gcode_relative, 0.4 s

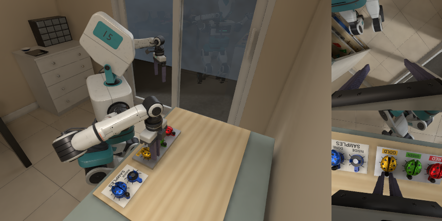R 133 -451 50, 0 0 -100, 83 56 0, 16. L 440 200 89, 0 0 -100, 0 100 0, 128. Base. Camera -49 -956 672, 34 74 -58, 91 -42 -1

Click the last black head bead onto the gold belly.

T1 G91 G1 X0.2 Y0.1 Z-6.3 A0.0 B0.0 C0.0 S0.0
